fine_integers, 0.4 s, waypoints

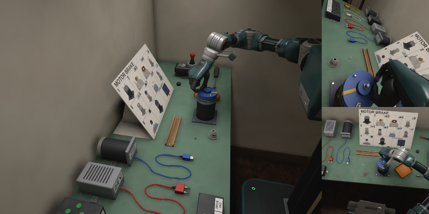R 499 -42 139, -1 0 -100, 64 77 -1, 0, tips 17 36 106, 19 57 108, 6 44 69, -10 41 61, -21 40 55. Base. Camera 422 813 682, 23 -77 -59, -96 -26 -4
49922,-4193,13948,-10663,-29471,85,0,1722,3591,10606,1908,5658,10788,647,4355,6949,-967,4078,6145,-2104,3955,5544,0,0,0

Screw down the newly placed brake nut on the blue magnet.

49902,-4179,13889,-8675,-30148,11,210,1701,3287,10610,1882,5873,10803,647,4355,7049,-967,4078,6245,-2213,3953,5610,13,1,4
